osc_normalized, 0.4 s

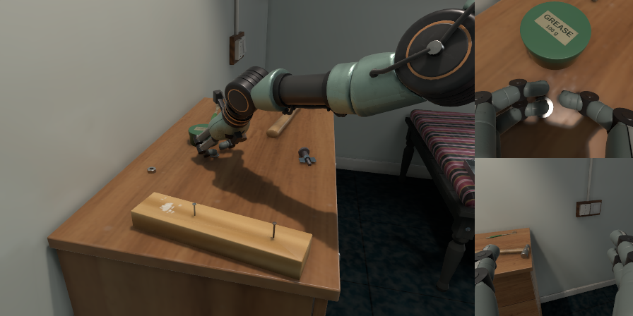R 624 -257 1172, 85 53 -7, 53 -85 1, 126, tips 0 -75 146, 12 74 147, -12 74 147. L 652 442 959, 65 -4 -76, -7 -100 0, 10, tips 0 14 130, 12 -13 131, -12 -13 129. Camera -17 803 1311, 76 -48 -44, -53 -85 1

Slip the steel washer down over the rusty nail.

[0.002, -0.001, -0.001, 0.000, 0.000, 0.000, -1.00, 0.000, 0.000, 0.000, 0.000, 0.000, 0.000, 0.000, 0.000, 0.000, 0.003, 0.002, 0.019, 0.000, 0.000, 0.000, 0.84, 0.000, 0.000, 0.000, 0.000, 0.000, 0.000, 0.000, 0.000, 0.000]
